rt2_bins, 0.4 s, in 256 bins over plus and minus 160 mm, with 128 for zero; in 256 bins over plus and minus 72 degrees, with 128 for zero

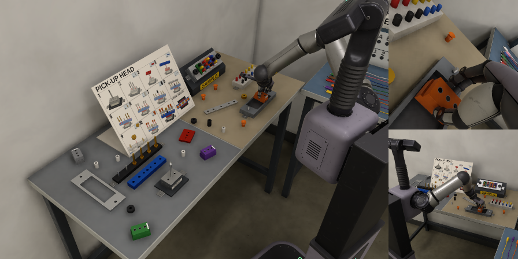R 544 -258 900, 12 1 -99, 26 -97 2, 27, tips 13 19 104, 20 58 105, 5 58 105, -9 36 47. Base. Camera -327 798 1833, 60 -46 -65, -61 -79 0

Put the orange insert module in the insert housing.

0 130 129 120 126 137 128 217 128 128 128 128 128 128 128 128 128 128 128 128 128 128 128
